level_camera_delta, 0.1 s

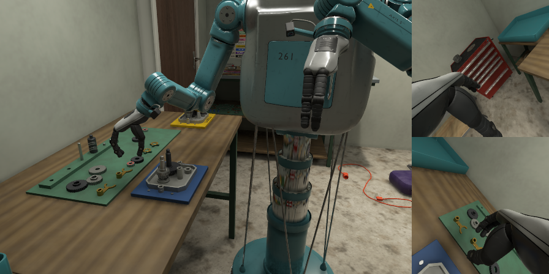R -239 357 794, -1 100 0, -100 -1 6, 42, tips 15 18 124, 24 75 125, 6 75 125. L 195 156 511, 0 100 0, 40 0 91, 96, tips 15 12 123, 21 -106 124, 4 -106 125. Base. Camera 471, -1 37 93, 100 2 0

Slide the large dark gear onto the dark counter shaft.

R447515494500501501501t500500500i500500500m500500500 L500500500 B500500500
